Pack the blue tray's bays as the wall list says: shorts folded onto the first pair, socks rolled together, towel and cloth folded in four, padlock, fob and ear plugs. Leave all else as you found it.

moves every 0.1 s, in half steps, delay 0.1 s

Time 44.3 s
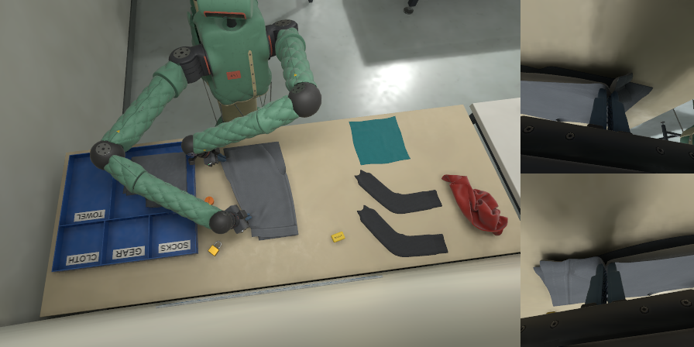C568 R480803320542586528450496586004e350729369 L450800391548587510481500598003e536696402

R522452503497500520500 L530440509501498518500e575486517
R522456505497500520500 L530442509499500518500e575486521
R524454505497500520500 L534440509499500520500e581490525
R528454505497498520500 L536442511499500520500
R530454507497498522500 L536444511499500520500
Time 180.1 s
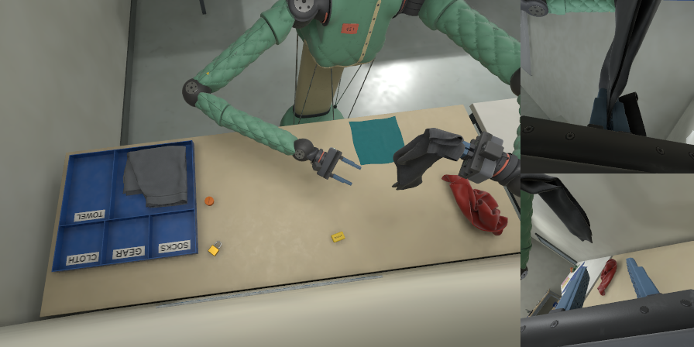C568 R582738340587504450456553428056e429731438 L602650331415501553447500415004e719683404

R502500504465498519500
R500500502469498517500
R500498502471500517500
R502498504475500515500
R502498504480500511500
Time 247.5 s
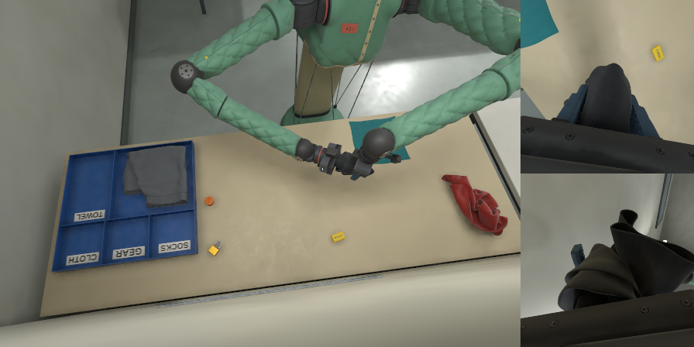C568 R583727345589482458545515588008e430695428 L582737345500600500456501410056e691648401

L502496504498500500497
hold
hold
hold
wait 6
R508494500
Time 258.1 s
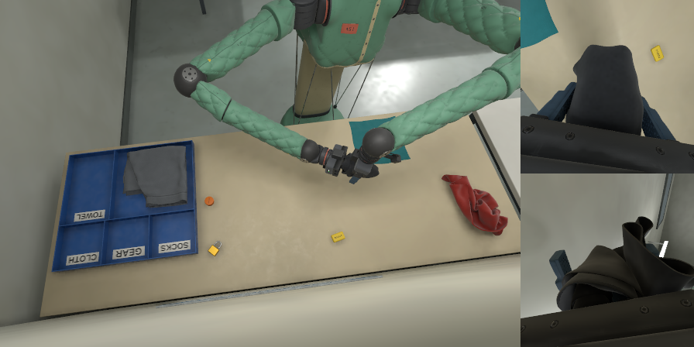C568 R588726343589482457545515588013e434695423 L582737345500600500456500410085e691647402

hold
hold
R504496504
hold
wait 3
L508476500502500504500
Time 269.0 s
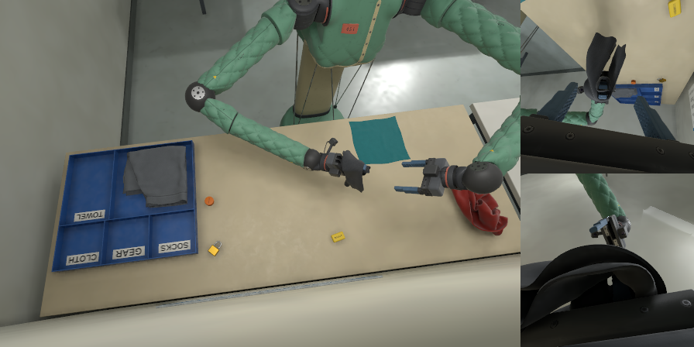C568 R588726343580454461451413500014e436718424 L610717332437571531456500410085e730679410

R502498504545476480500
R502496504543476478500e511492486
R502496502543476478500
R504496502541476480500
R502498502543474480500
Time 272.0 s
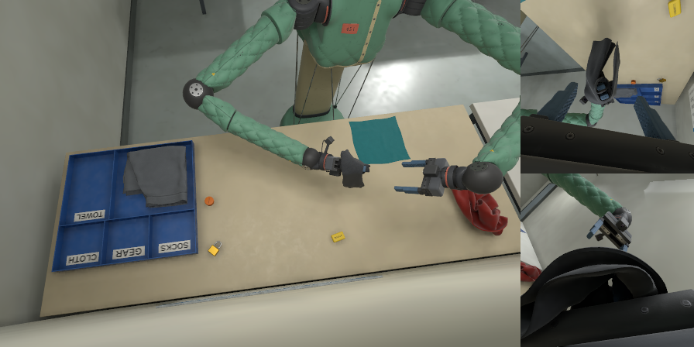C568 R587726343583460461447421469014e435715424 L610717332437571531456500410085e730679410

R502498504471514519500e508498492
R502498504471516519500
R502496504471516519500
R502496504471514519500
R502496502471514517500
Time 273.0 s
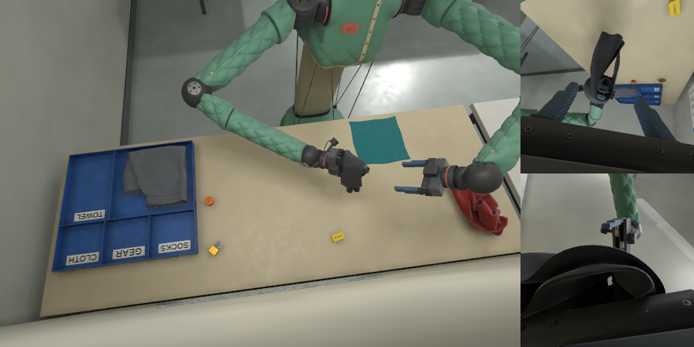C568 R588726343585467460479407531014e434716426 L610717332437571531456500410085e730679410

R502494504471508521500
R504498504471508521500
R504498504471508521500
R502496502471508521500e506496492
R502496502471510521500
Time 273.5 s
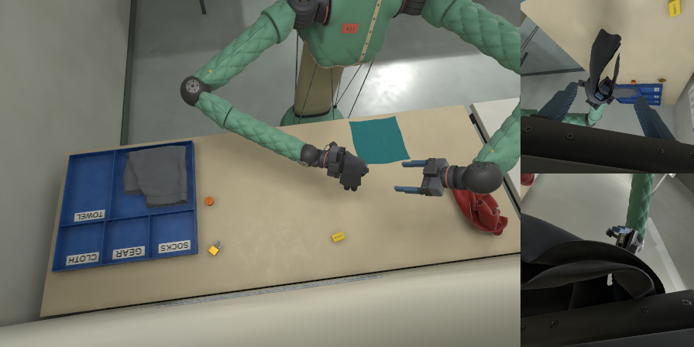C568 R588726343588474461500418557014e432715427 L610717332437571531456500410085e730679410

R502496504471508521500
R502496504471508523500
R502496504471508521500e502498496
R502496504471508521500
R504498502471508521500
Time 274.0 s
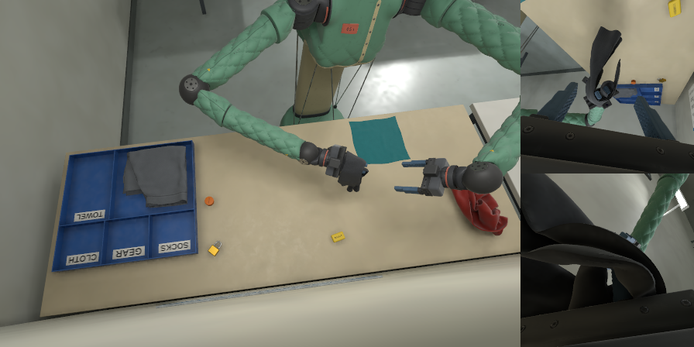C568 R587726343590481460521439576014e431715429 L610717332437571531456500410085e730679410

R504498502471510521500
R502496504471510521500e506510496
R502496504469508523500
R502494504473506521500e506524500
R504496504484504513500
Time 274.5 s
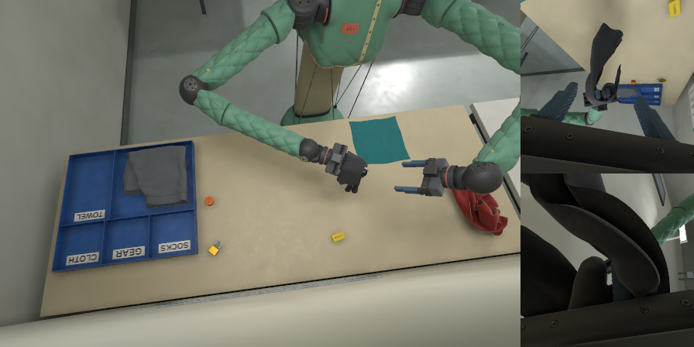C568 R587726343590488458537469587014e430717431 L610717332437571531456500410085e730679410

hold
R504496504
hold
hold
hold
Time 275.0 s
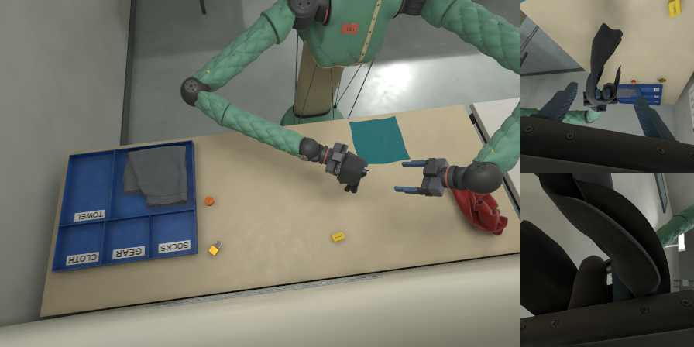C568 R587726343590489457539474588014e430721432 L610717332437571531456500410085e730679410

R504496506
hold
R506498506
hold
hold
hold
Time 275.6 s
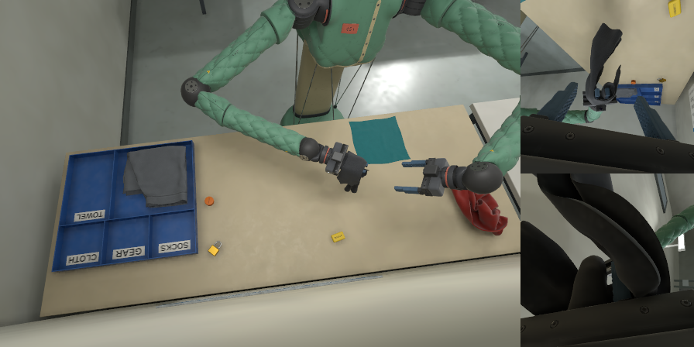C568 R588726343590489457539474588014e431722432 L610717332437571531456500410085e730679410

hold
hold
hold
hold
hold
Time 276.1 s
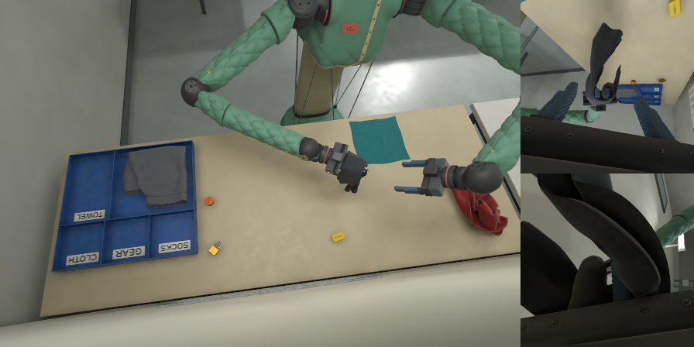C568 R588726343590489457539474588014e430722432 L610717332437571531456500410085e730679410

hold
R504496504498502500522
hold
R504496506500500500500
hold
hold
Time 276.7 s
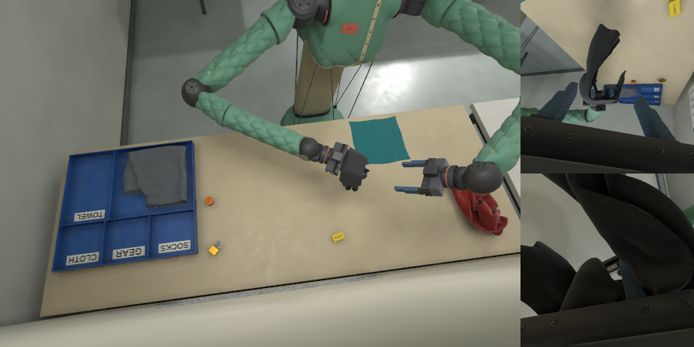C568 R588726343589489457540474588036e431723432 L610717332437571531456500410085e730679410

R504498504
hold
hold
hold
hold
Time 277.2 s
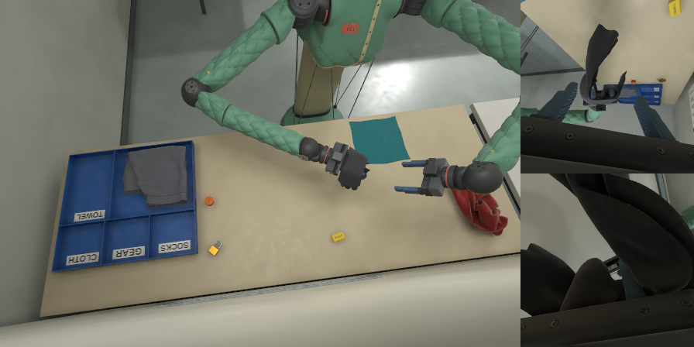C568 R588726343590489457539474588036e431723432 L610717332437571531456500410085e730679410

hold
hold
hold
hold
hold
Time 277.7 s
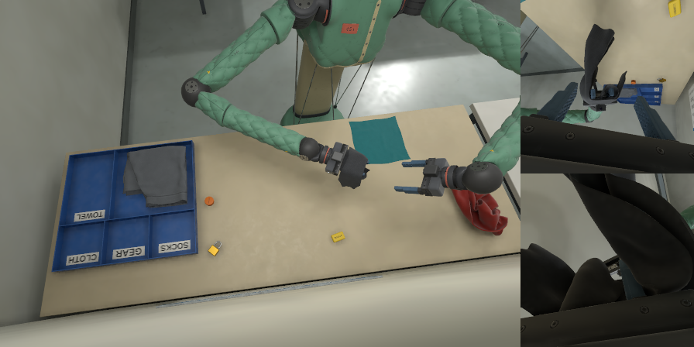C568 R588726343590489457539474588036e431723432 L610717332437571531456500410085e730679410

hold
hold
hold
hold
hold
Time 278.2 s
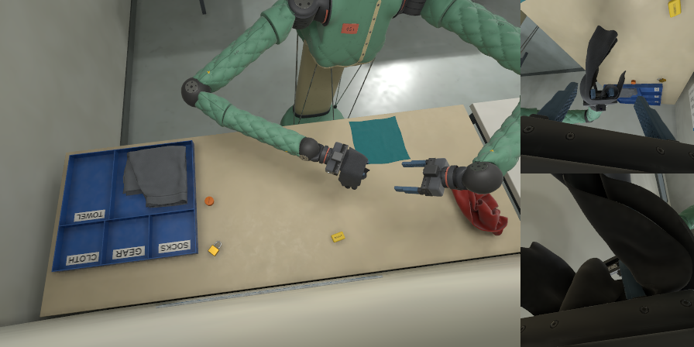C568 R588726343590489457539474588036e431723432 L610717332437571531456500410085e730679410

hold
hold
hold
hold
hold
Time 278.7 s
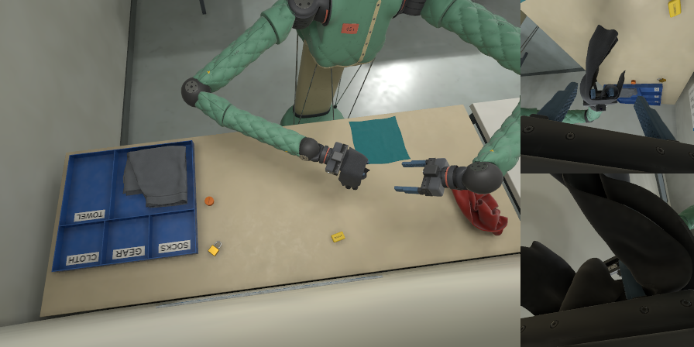C568 R588726343590489457539474588036e431723432 L610717332437571531456500410085e730679410

hold
hold
hold
hold
R504496504500500500527
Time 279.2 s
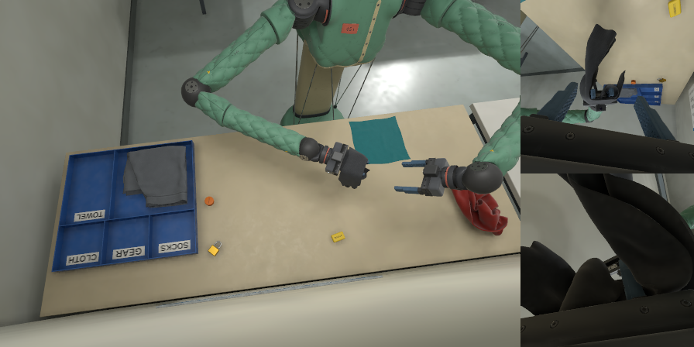C568 R588726343590489457539474588036e431723432 L610717332437571531456500410085e730679410

hold
hold
hold
hold
R504496506
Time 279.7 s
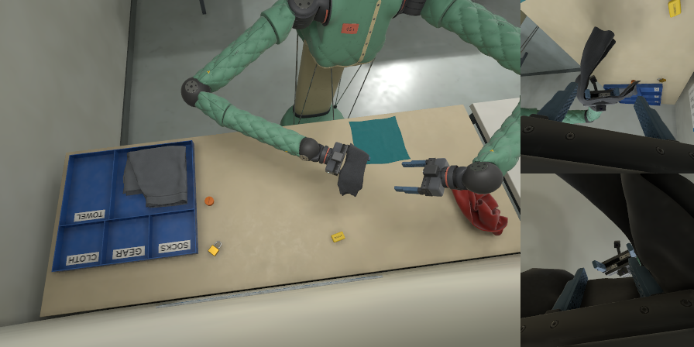C568 R588726343590489457539474588063e431723432 L610717332437571531456500410085e730679410

hold
hold
hold
hold
hold
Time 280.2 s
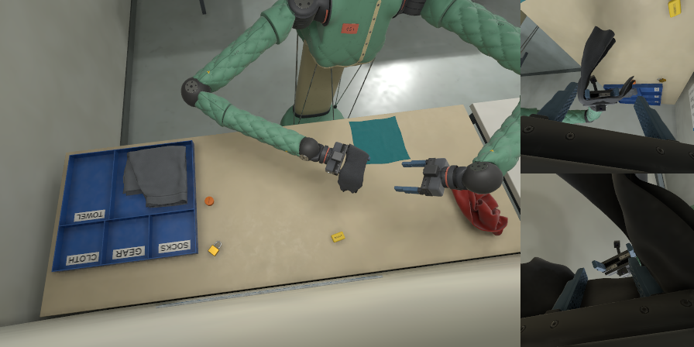C568 R588726343590489457539474588063e431723432 L610717332437571531456500410085e730679410

hold
hold
hold
hold
hold
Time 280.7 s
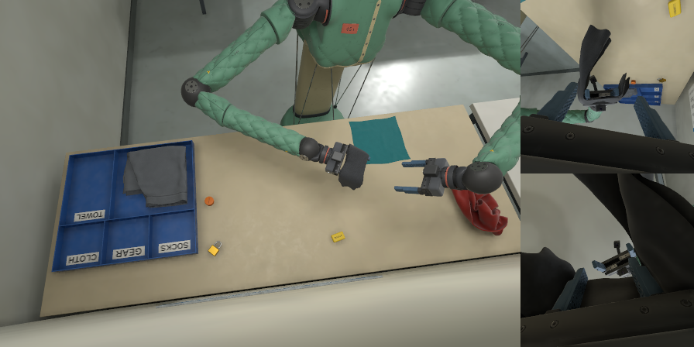C568 R588726343590489457539474588063e431723432 L610717332437571531456500410085e730679410

hold
hold
hold
hold
hold
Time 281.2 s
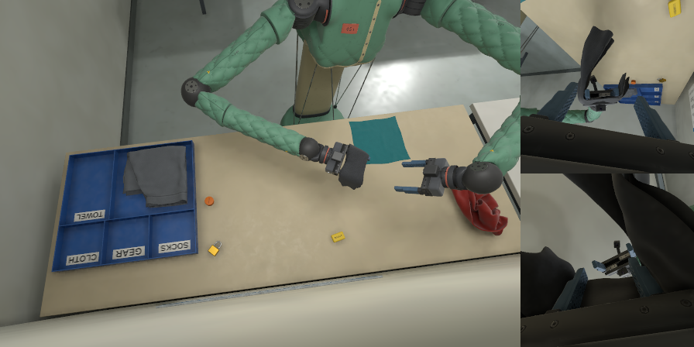C568 R588726343590489457539474588063e431723432 L610717332437571531456500410085e730679410

hold
hold
hold
hold
hold
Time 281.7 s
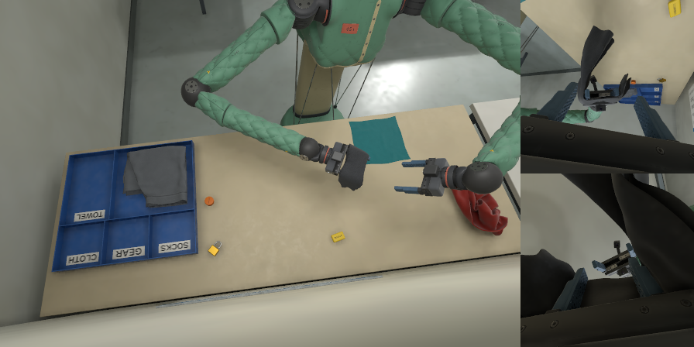C568 R588726343590489457539474588063e431723432 L610717332437571531456500410085e730679410

hold
hold
hold
hold
hold
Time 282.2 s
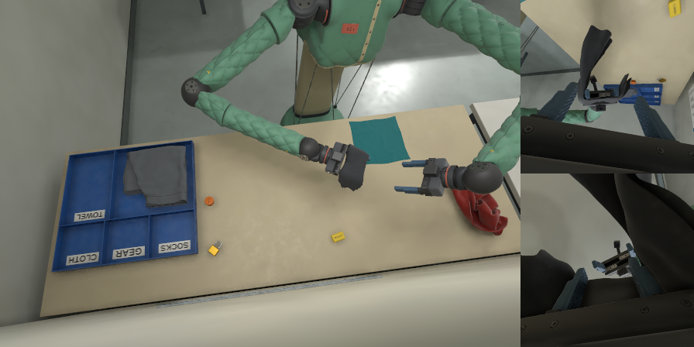C568 R588726343590489457539474588063e431723432 L610717332437571531456500410085e730679410

hold
hold
hold
hold
hold
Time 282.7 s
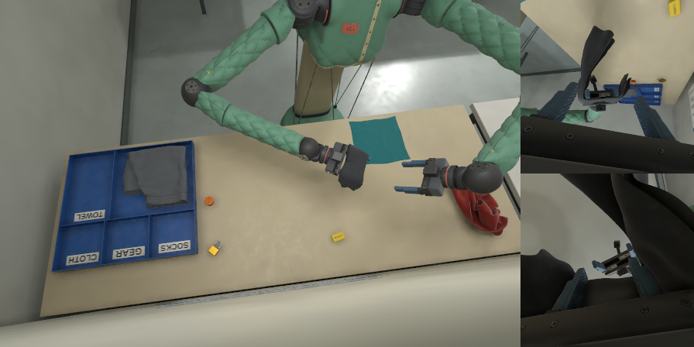C568 R588726343590489457539474588063e431723432 L610717332437571531456500410085e730679410

hold
hold
hold
hold
hold
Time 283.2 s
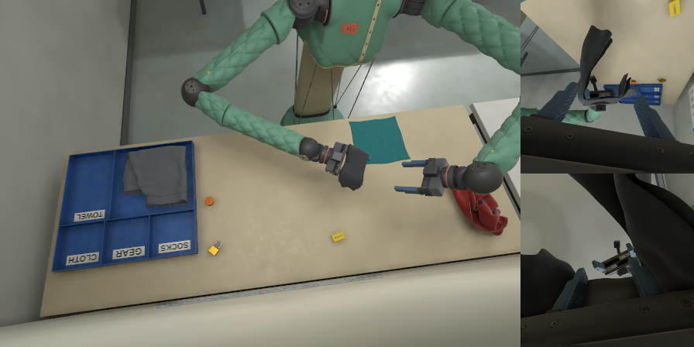C568 R588726343590489457539474588063e431723432 L610717332437571531456500410085e730679410

hold
hold
hold
hold
hold
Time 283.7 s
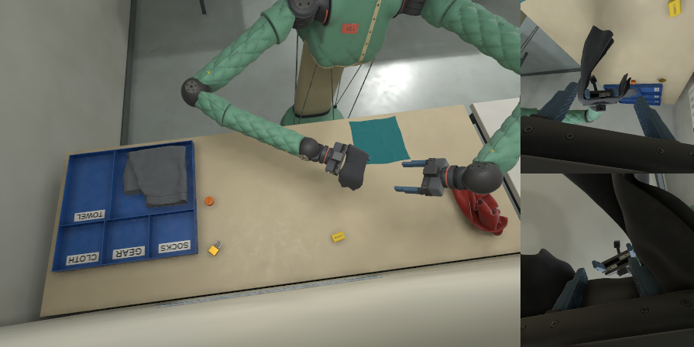C568 R588726343590489457539474588063e431723432 L610717332437571531456500410085e730679410

hold
hold
hold
hold
hold
hold
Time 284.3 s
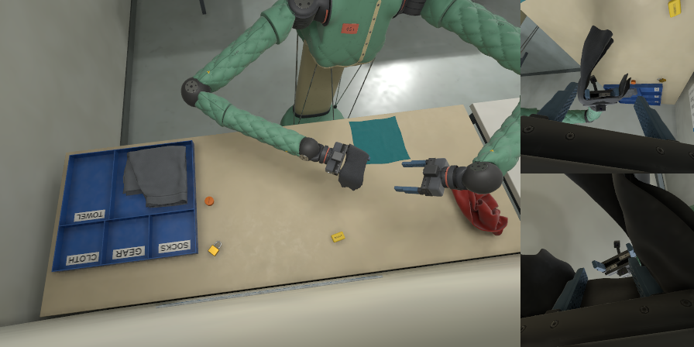C568 R588726343590489457539474588063e431723432 L610717332437571531456500410085e730679410

hold
hold
hold
hold
hold
L498498504506496500460
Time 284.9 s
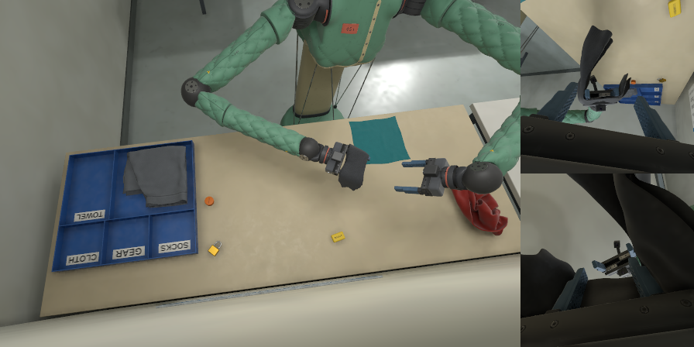C568 R588726343590489457539474588063e431723432 L610717332437571531456500410085e730679410

L496498506514492499460
L494500508522490499460
L492502508528486497474
L490502508528484497500
L490502508530484497500
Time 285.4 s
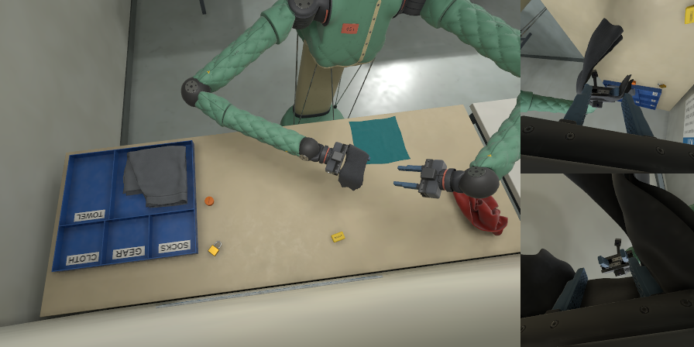C568 R588726343590489457539474588063e431723432 L608718333435566537465518408045e728681409

L490502510530486499500e475512485
Re507488486 L490502510530486499500e475512485
L490500508530484497500
L490500508528484497500
L488500508528486499500
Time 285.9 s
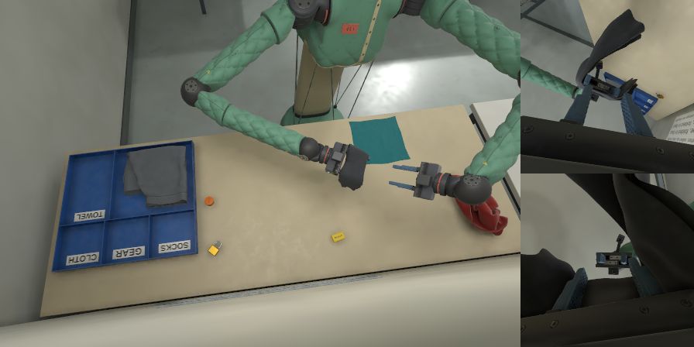C568 R588726343590489457539474588063e430722432 L605719334430556545479544413044e726682408

L488500506530486499500
L490502506530484497500
L490500506528484497500
L490500508528486499500
L490500508530486499500
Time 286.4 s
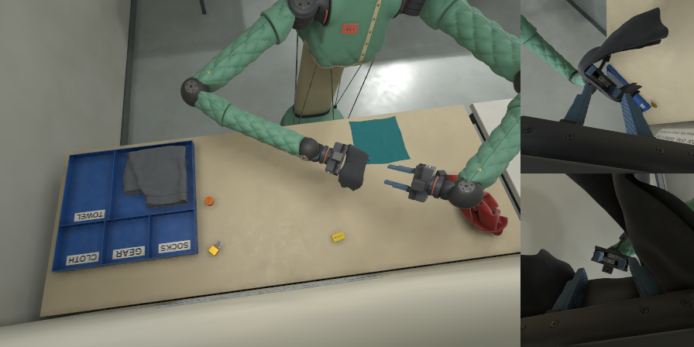C568 R588726343590489457539474588063e430722432 L601720336425544549492567426044e725685407

L490500506530484499500e486518491
L490500504530484499500e486510493
Re508496488 L490500506528486497500e486516493
L488500506528486497500e488522492
Re508486488 L490498506528484499500
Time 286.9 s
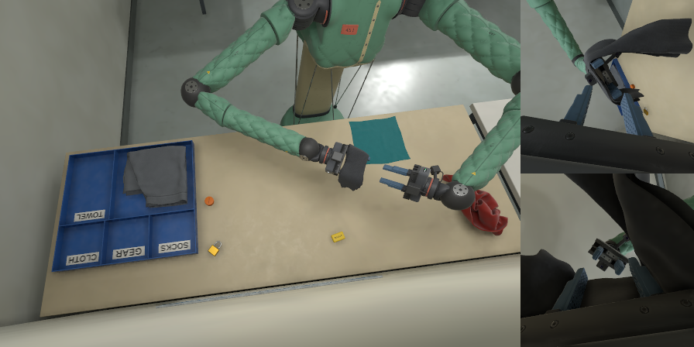C568 R587725343590489457539474588063e430723432 L598721336418532548503585448044e725688407

L490504506530484499500
L492498504526486499500
L492502504522488497500
L494498504518492497500
L496500504512494500500
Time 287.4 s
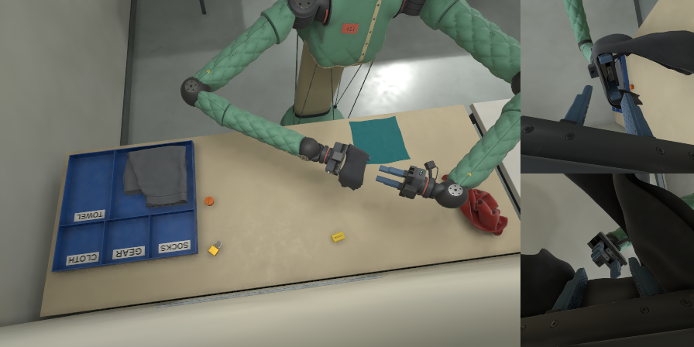C568 R588726343590489457539474588063e430722432 L595722337413522544510595472044e726690408

hold
hold
hold
L502496502
hold
hold
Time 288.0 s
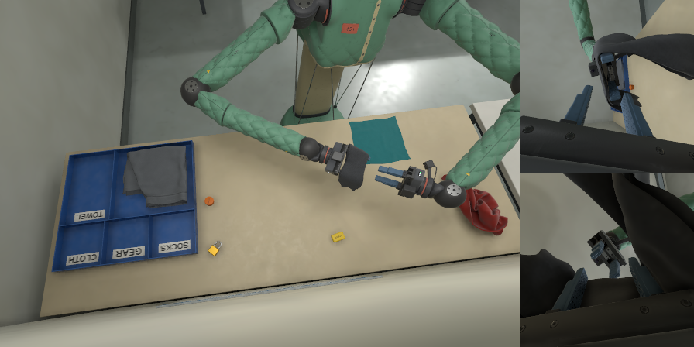C568 R588726343590489457539474588063e430722432 L594722337412521543511596475044e727690408

L496498506506500500500
L490500510512498500500
L480502513518496497500
L475500517524496497500
L469500519526496499500
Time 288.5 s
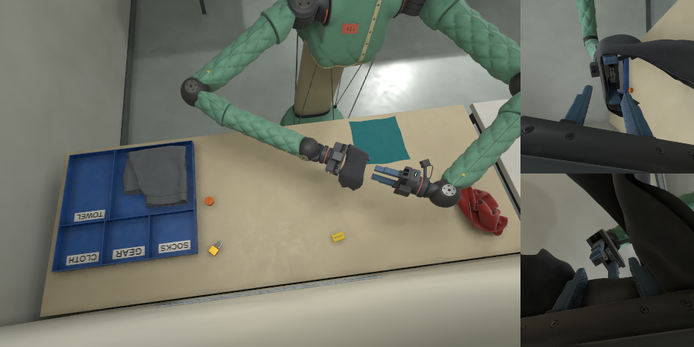C568 R588726343590489457539474588063e430722432 L591723339412517543512598487044e726691407

L467502519526496499500
L465502521520498497500
L463500523514498497500
L463500521510498498500
L465502519
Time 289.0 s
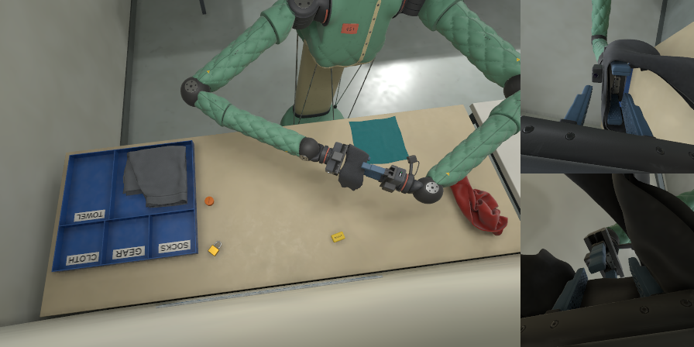C568 R588726343590489457539474588063e430722432 L581724344411510544514599506044e722693405

L475500517502500500500e473504485
L482500513502500500500
L492498508
hold
hold
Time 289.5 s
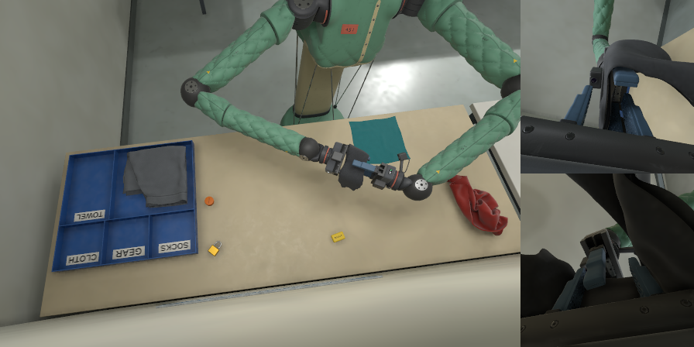C568 R588726343590489457539474588063e430722432 L575725347411510544515599508044e719693404

hold
L502496502500500500494
hold
hold
L502496504500500500494
hold
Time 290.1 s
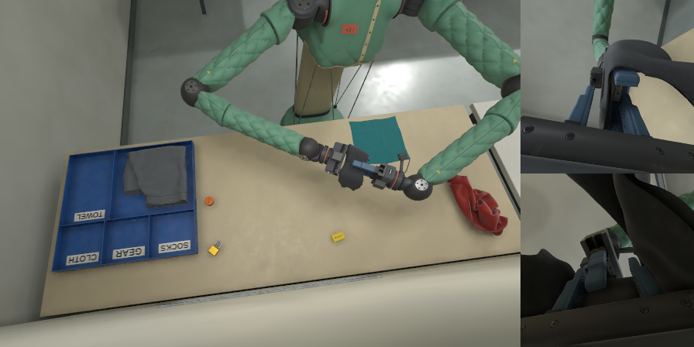C568 R587726343590489457539474588063e430722432 L575725347411510544515599508033e719693403

L502496502500500500494
hold
L502498502500500500494
L502498504
L502496504498500500494
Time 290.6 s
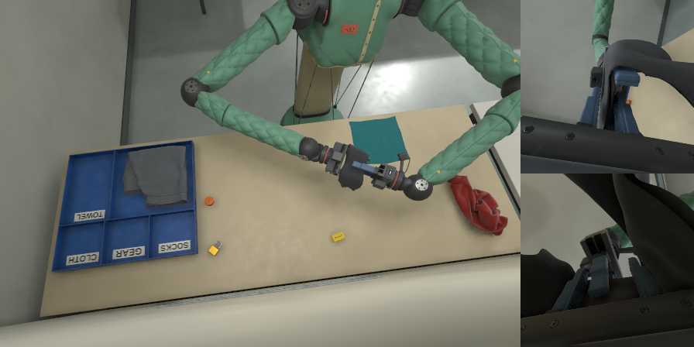C568 R588726343590489457539474588063e430722432 L575725346411510544515598509021e719693403

hold
L502496502500500500495
hold
L502498504500500500497
hold
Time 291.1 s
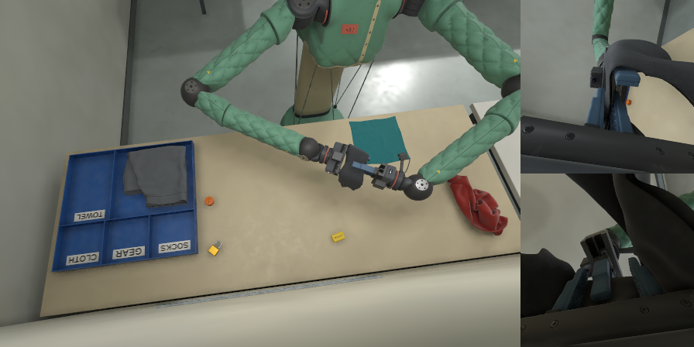C568 R588726343590489457539474588063e430722432 L575724347411510544515598508005e719693403

L502496502500500500497
L502496502
hold
hold
L502496504500500500504
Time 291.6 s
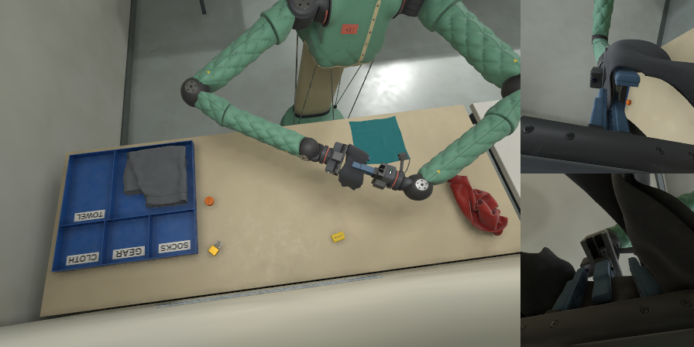C568 R588726343590489457539474588063e430722432 L575724347411510544515598508004e719693403

hold
hold
L502498502
hold
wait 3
R504500504500500500493 L506482500498500502500
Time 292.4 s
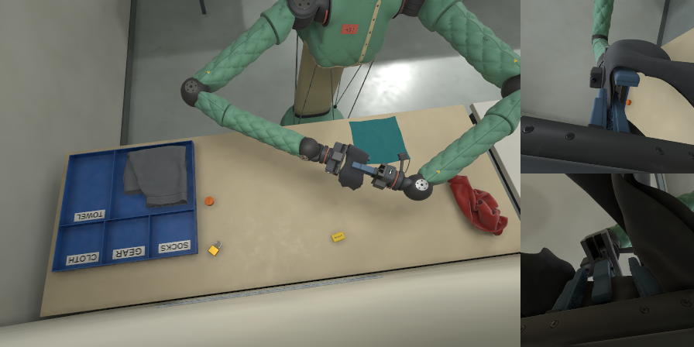C568 R588726343590489457539474588063e430722432 L575725347411510544515598508004e719693403

R504502504 L514468497
R504504504e510512494 L524456493496500502500
R504506506500500500493e510518496 L532452489494500502500
R504508506500502502500e508508494 L540454487494500502500
R504506506502502506495e508498490 L544460486496500504500
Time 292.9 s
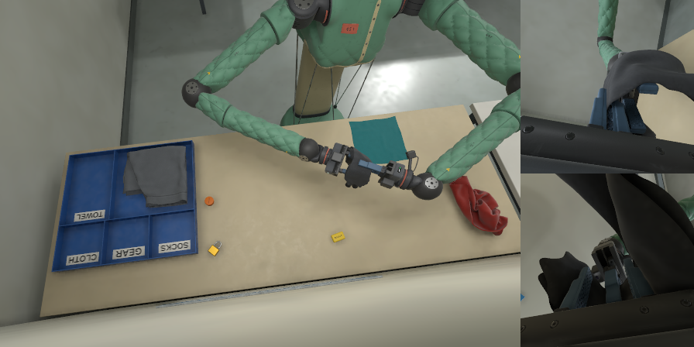C568 R588728343590489457539474588049e431725433 L579716344411510544514599505004e722689405

R506508506504500508500e506496490 L547462484496502506500
R506508508504500508500e506494490 L551466482494502506500
R504506510504500508500e506490490 L553470480494500504500
R504504510502500508500 L557476482494500504500
R506502512502500508500 L555482484496500506500
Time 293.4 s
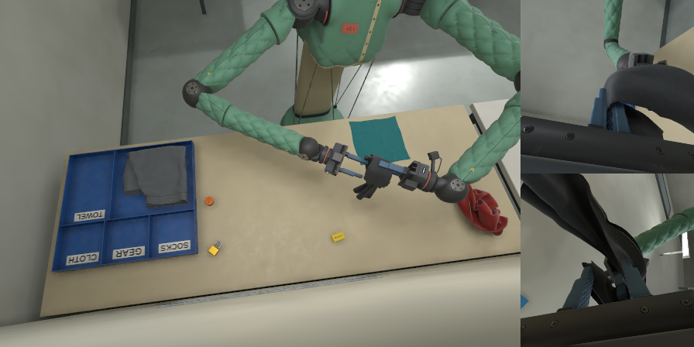C568 R588730344590497456541474587044e431726434 L592707339410508544510600501004e727687408

R506500510502500506500 L551486484496502504500
R504500508502500504500 L540490489496502502500
R504500508 L528494493498500502500
L516496497
R504498506500500502500
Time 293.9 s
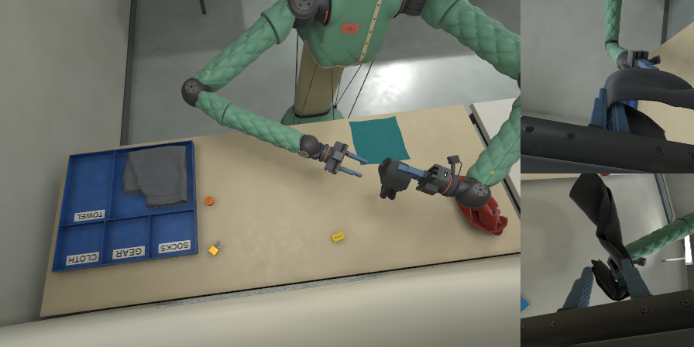C568 R588731345590502457542474587044e430725434 L604705335410507544506600497004e732688411

hold
L502498504
hold
hold
hold
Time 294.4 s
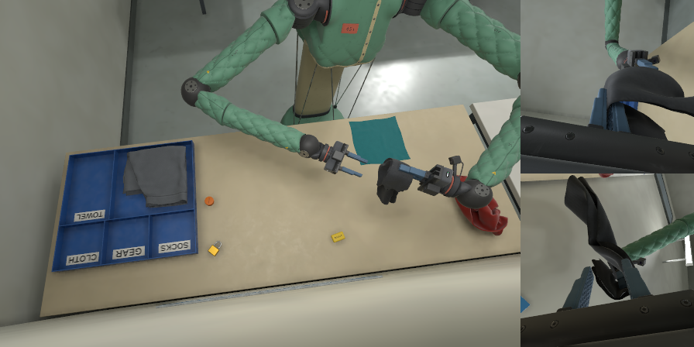C568 R588732345590502457543474587044e430724434 L605705334410507544506600497004e732688411

hold
hold
hold
hold
hold
